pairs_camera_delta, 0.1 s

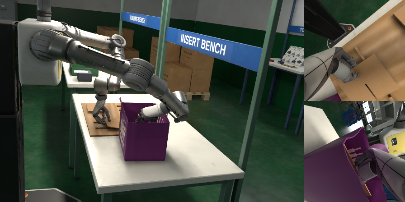R -45 131 1479, -36 66 66, -92 -13 -37, 0, tips 17 42 134, 26 58 135, 7 57 135, -11 47 60. L -264 118 1743, 53 73 43, 79 -62 6, 4, tips 17 -40 134, 26 -61 135, 7 -59 135, -11 -43 70. Base. Camera 689, 10 -95 -29

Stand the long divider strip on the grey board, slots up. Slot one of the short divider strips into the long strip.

R: thumb thumb_x=-7 thumb_y=+18 thumb_z=-7 index index_x=-1 index_y=-7 index_z=-2 middle middle_x=-1 middle_y=-7 middle_z=-4 ring ring_x=+0 ring_y=-1 ring_z=+0 | L: position x=-1 y=-3 z=-1 rotation rx=+0.0 ry=+0.0 rz=+0.1 grip=-4 thumb thumb_x=+2 thumb_y=-21 thumb_z=-8 index index_x=-2 index_y=+7 index_z=-3 middle middle_x=-1 middle_y=+8 middle_z=-4 ring ring_x=+0 ring_y=+0 ring_z=-3 | base forward=+0 left=+0 turn_left=+0.0
